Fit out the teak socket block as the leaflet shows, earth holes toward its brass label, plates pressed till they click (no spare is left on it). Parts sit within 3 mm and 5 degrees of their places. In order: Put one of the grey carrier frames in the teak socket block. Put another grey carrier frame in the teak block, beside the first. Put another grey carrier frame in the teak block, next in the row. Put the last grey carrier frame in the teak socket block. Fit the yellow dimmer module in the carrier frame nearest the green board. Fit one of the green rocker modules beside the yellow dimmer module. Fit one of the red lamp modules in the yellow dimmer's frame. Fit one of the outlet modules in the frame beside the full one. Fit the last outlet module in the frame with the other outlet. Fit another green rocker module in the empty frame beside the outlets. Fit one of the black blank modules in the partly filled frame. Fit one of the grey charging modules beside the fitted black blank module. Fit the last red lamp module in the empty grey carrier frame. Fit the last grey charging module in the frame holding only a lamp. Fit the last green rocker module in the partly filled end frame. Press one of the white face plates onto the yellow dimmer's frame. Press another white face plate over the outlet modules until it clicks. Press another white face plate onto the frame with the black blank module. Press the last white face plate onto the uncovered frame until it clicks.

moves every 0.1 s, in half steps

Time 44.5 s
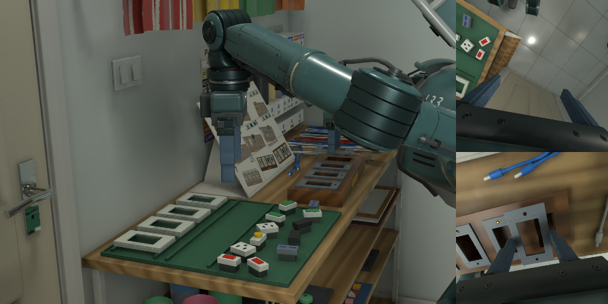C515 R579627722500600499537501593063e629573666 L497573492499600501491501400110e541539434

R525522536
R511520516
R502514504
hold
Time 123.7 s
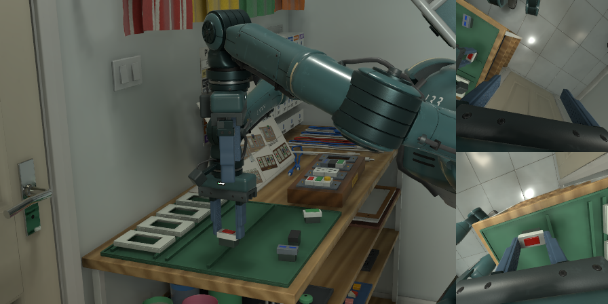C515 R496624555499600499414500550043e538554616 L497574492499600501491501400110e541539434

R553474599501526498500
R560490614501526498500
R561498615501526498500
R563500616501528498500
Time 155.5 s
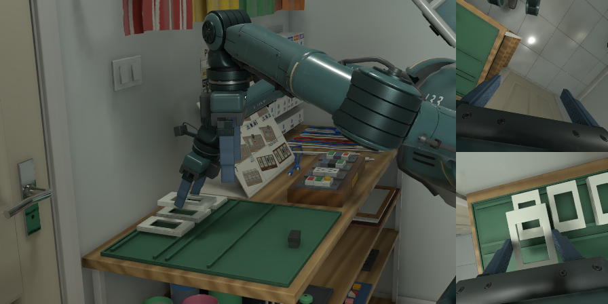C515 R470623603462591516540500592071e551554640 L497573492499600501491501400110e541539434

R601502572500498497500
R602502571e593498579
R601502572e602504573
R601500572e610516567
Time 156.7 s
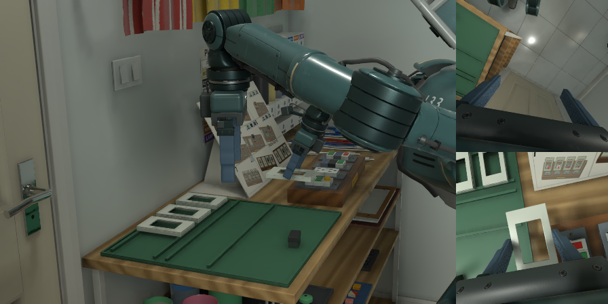C515 R537623649461591515538501593071e632575665 L497573492499600501491501400110e541539434

R588502565
R574508555e586534452
R548524536
R526536519
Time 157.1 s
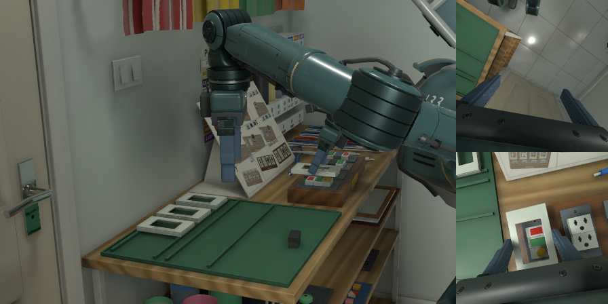C515 R555625662462591514537501593071e651582655 L498573492499600501491501400110e541539434

R510534507
R502522501
hold
R500502500
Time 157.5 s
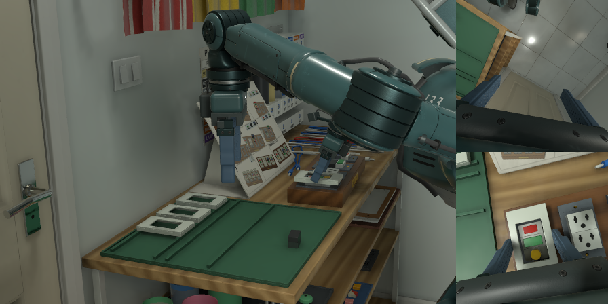C515 R557630663462591515537500593071e653582654 L497573492499600501491501400110e541539434

hold
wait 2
R501504498
R503506500
R503506500503498500500
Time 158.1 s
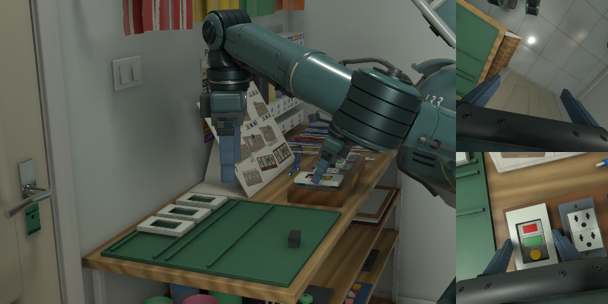C515 R557631663462591515537500593071e653582654 L497573492499600501491501400110e541539434

R502506501
R500508500
R500510500
R500510500e498506499
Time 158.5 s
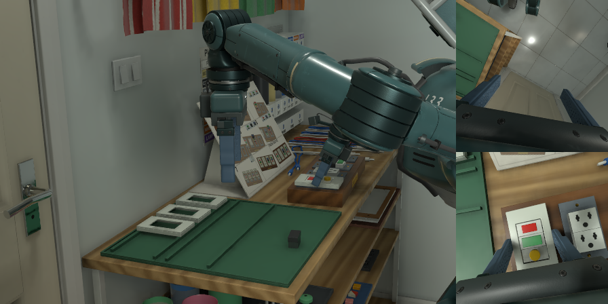C515 R557633663462591516536499593071e653582654 L497573492499600501491501400110e541539434

R500508500e497510498
R502506501e498504499
hold
hold
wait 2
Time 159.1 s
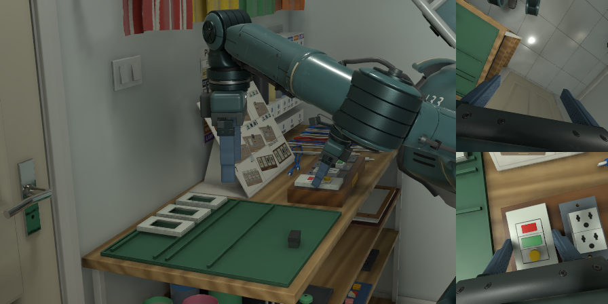C515 R557633663461591516536499593071e653583653 L497573492499600501491501400110e541539434

hold
R502504501
R500500500
hold
R500502500
R500506500
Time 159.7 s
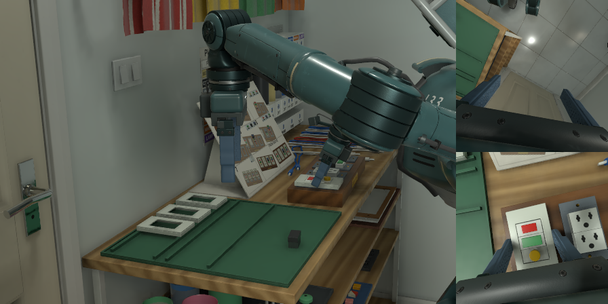C515 R557633663462591516536499593071e653583654 L497573492499600501491501400110e541539434

hold
R502506501
hold
hold
R500508500
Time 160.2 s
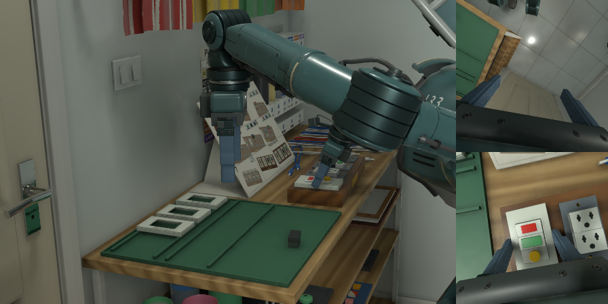C515 R557634664462591516536499593071e653583654 L497573492499600501491501400110e541539434

R500514500
R500518500
R500522500498502499500
R500524500
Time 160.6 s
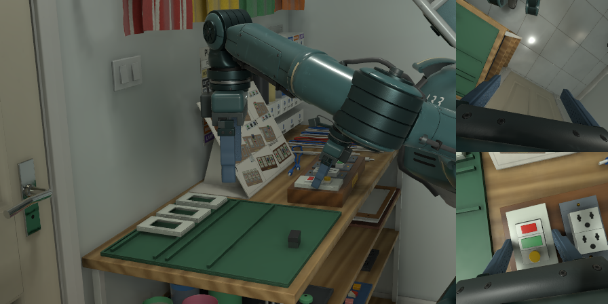C515 R557634664462591516536499593071e653582654 L498573492499600501491501400110e541539434

hold
R502516501
R502508501
R502502501
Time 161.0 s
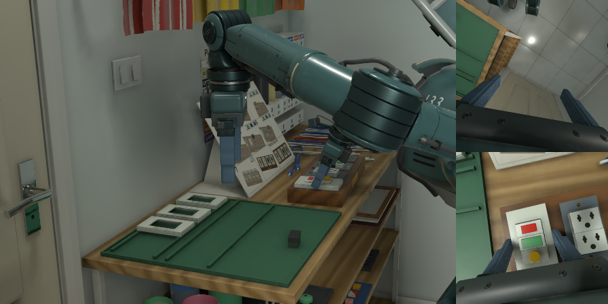C515 R557634664462591516536499593071e653582654 L497574492499600501491501400110e541539434

R500498500
hold
hold
hold
R500496500498500499513
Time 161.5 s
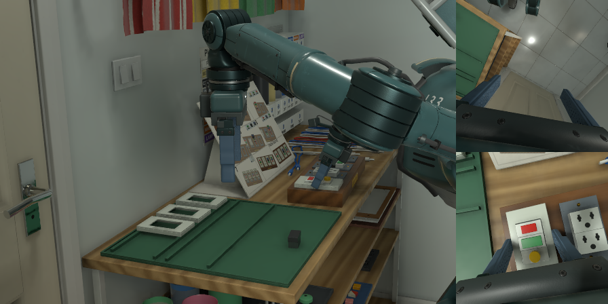C515 R557634664462591516536499593071e653582654 L497573492499600501491501400110e541539434

hold
hold
hold
R500498500
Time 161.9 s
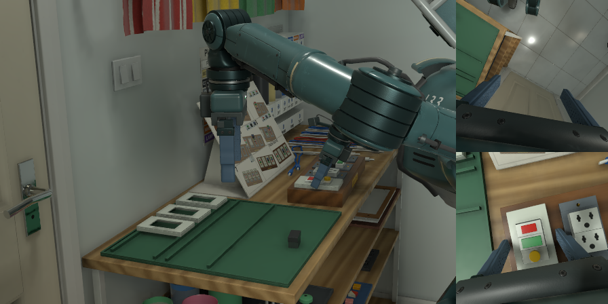C515 R557634664462591515536499593084e653582654 L497573492499600501491501400110e541539434

R500484500
R497468498e499502502
R481454489e475500514
R458450476500502497500e448488533
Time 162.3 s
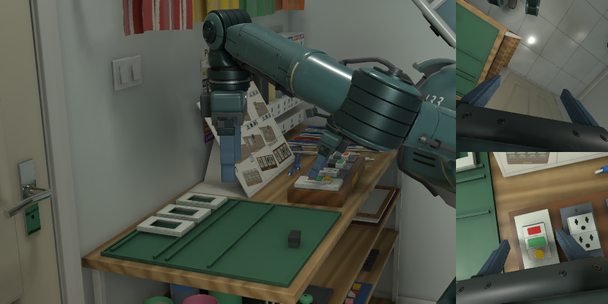C515 R554626662462591515536500593084e651582655 L498573492499600501491501400110e541539434

R425468460e409468552
R402492445498502496500e374448559
R392502437496502495500e356438550
R392502437498502496500
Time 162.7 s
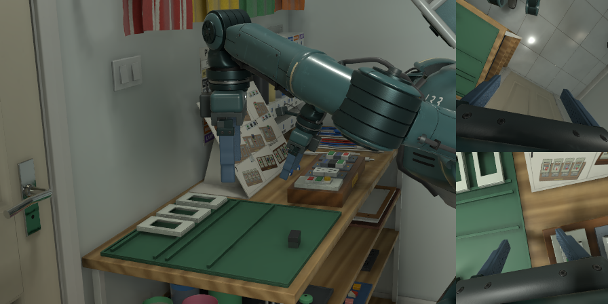C515 R532623650466593514538500593084e626572667 L497573492499600500491500400110e541539434

R392502437498502496500
R392502437498500496500
R389502438498500496500
R389502438498502496500e363454460
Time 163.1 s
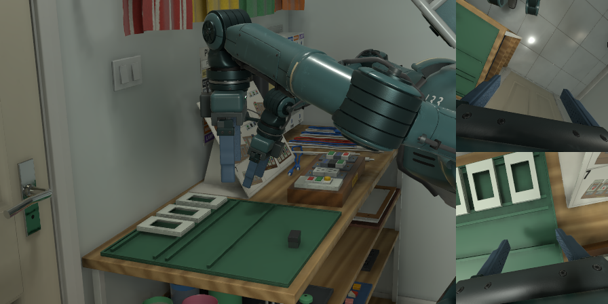C515 R511623638469594514538499592084e593558666 L497573492499600500491500400110e541539434

R391502439497502498500e372464448
R390500441497502498500
R388500439
R389500438498500499500
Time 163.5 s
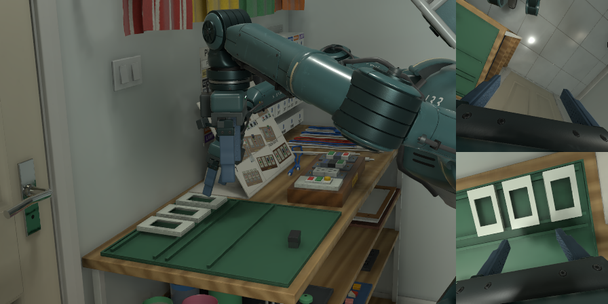C515 R483623623472595513540500592084e565553653 L497573492499600500491500400110e541539434

R388500439498500496500
R390502441498502496500
R404510449
R424518461500500500500
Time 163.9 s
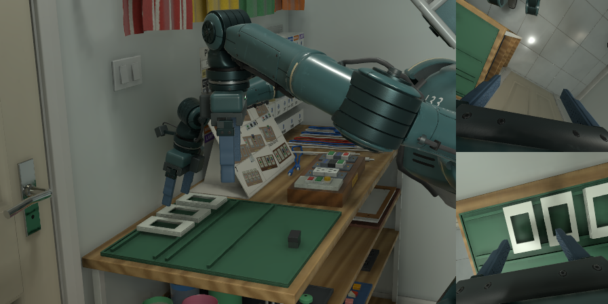C515 R462625610475596512541499591084e545557632 L497573492499600501491500400110e541539434

R452530477
R474540488499500502500
R488538499
R496524502
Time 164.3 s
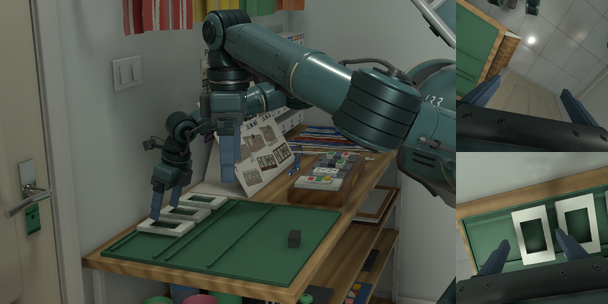C515 R456631607475596511541500591084e540563623 L497573492499600501491500400110e541539434

R499512502
R499504502
hold
R500500503
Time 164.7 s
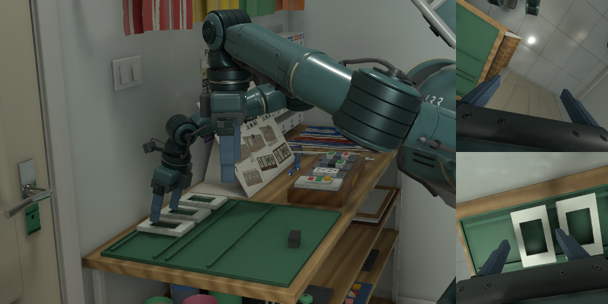C515 R456633608475596511541500591084e540564623 L497573492499600501491501400110e541539434

hold
hold
R502510501
R503520502
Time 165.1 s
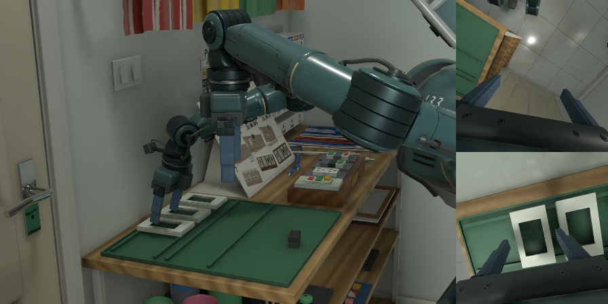C515 R456634608475596511541500591084e540564623 L497573492499600501491501400110e541539434

R502528501501502498500
R500530500
R500524500500500500500
R500514500
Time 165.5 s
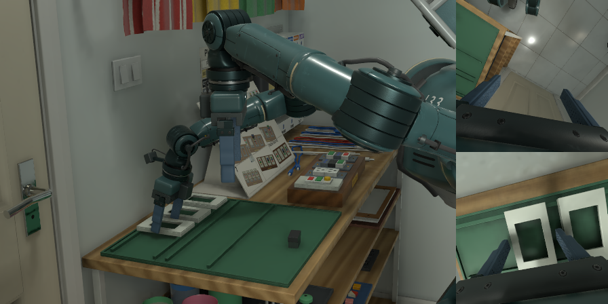C515 R456640608475596512541500591084e539568622 L497573492499600501491501400110e541539434

hold
hold
hold
R500500500500500500460
R500500500500500500460
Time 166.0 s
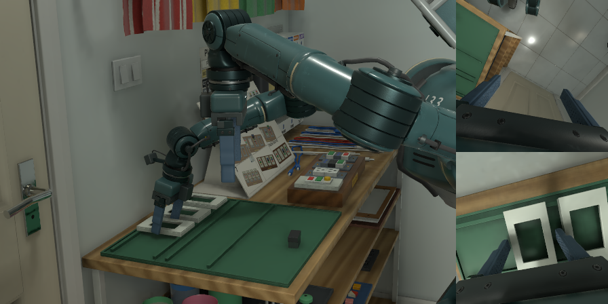C515 R456640608475596512541500591079e539568622 L497573492499600501491501400110e541539434

R500500500500500500460
R501500498500500500460
R500500500500500500490
R500500500500500500490
R500492500500500500490
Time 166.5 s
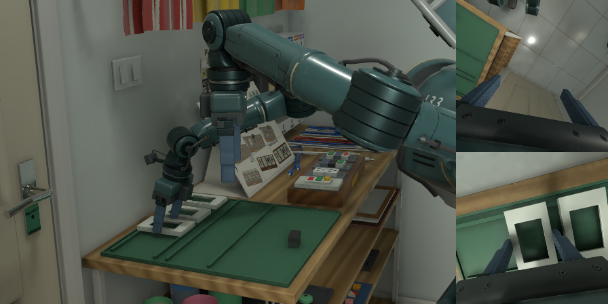C515 R457640608475596512541500591071e539568622 L497573492499600501491501400110e541539434

R500478500
R502454501
R505428504e508452513
R527428517e523444539
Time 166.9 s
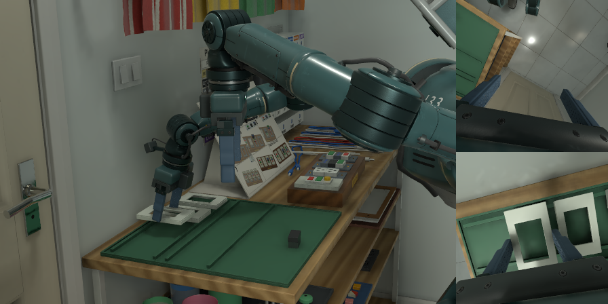C515 R457631608475596512541500591071e540562624 L497574492499600501491501400110e541539434

R564450538e550454580
R593474556498498499500e571468602
R604492562e583476599
R605498563
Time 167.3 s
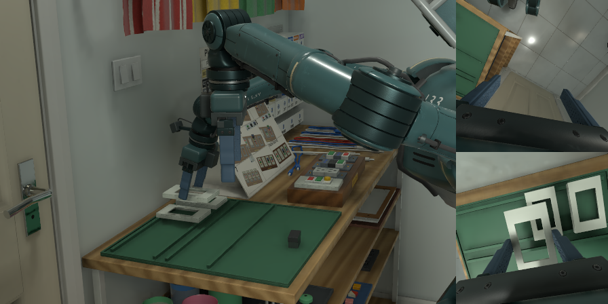C515 R475623619474596511540500591071e555553644 L497573492499600501491501400110e541539434

R605502563500498497500
R604502565
R604502565
R603500569500498500500
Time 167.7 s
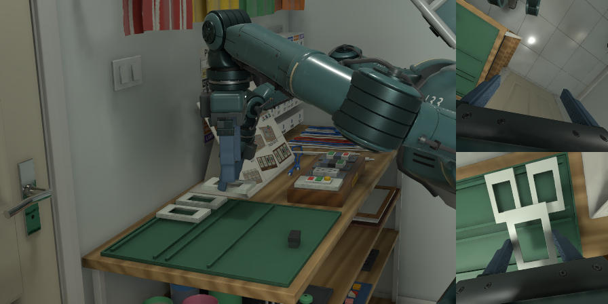C515 R498623633475596511540500592071e577554660 L497573492499600501491501400110e541539434

R600500569
R599500571
R597500574500498500500
R597500577
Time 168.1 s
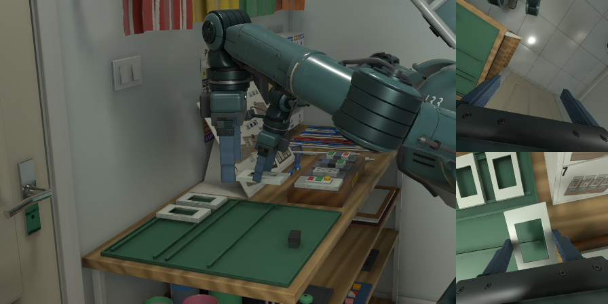C515 R517623646474596511539500592071e604562668 L497573492499600501491501400110e541539434

R596500579501498498500
R594500577
R592500578e607554477
R592500581500498500500e601554468
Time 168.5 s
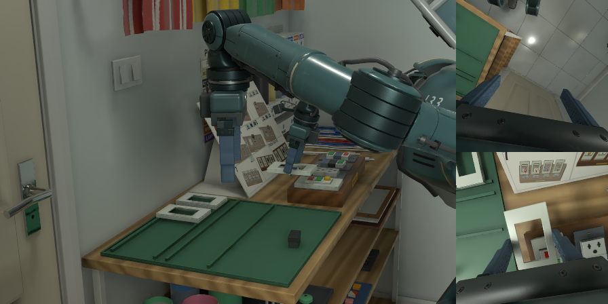C515 R541623665474596510537500593071e630574666 L497573492499600501491501400110e541539434

R592502581e587546463
R588502575e575534463
R578504566e557524467
R557514547501498498500e538516476
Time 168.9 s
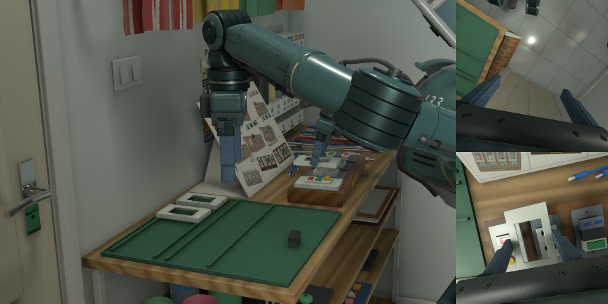C515 R561624681474596509536501593071e647582658 L497573492499600501491501400110e541539434

R533530529
R515534514
R505528504
R500516500
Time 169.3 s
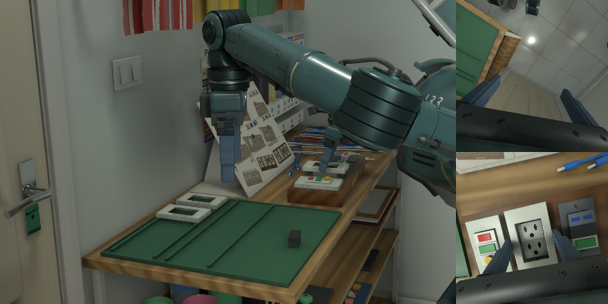C515 R565630684474596509535500594071e650584655 L497573492499600501491501400110e541539434

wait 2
R500500500
hold
R500502500500502500500
R503504500503502500500
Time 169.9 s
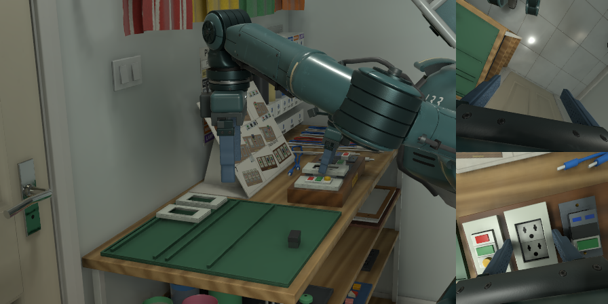C515 R565631685474596510536500593071e650583655 L497573492499600501491501400110e541539434

R503508500503502500500
R503508500
R502506501
R500504500
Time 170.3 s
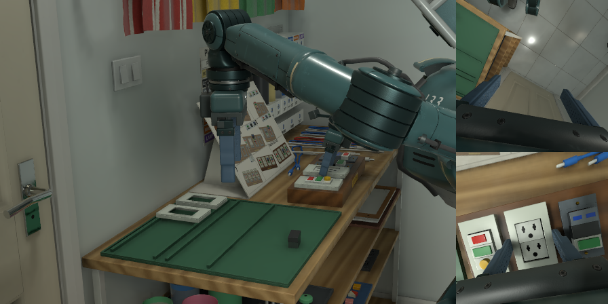C515 R566633685475596511537499593071e651583655 L497573492499600501491501400110e541539434

R500506500
R500508500
R500506500
hold
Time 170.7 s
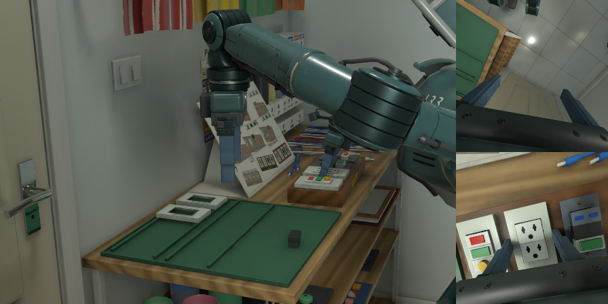C515 R566634685475596511537499593071e651583655 L497573492499600501491501400110e541539434

hold
hold
R500508500e498508499
R500514500
R501518498
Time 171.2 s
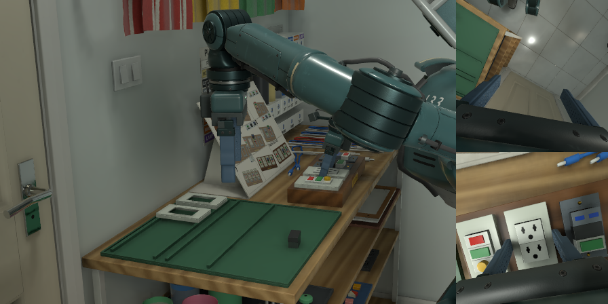C515 R566634685474596511537499593071e651584655 L498573492499600501491501400110e541539434

R501522498
hold
hold
R503514500
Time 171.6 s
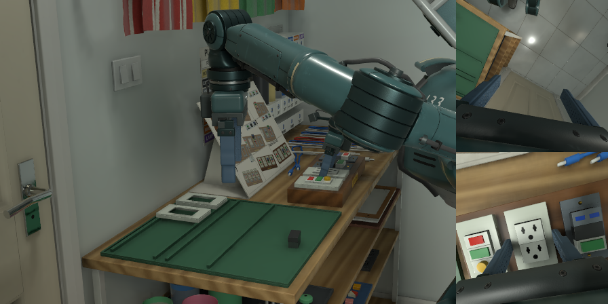C515 R566635685474596511537499593071e651584655 L498573492499600501491501400110e541539434

R503506500
R503502500
R501496498
hold
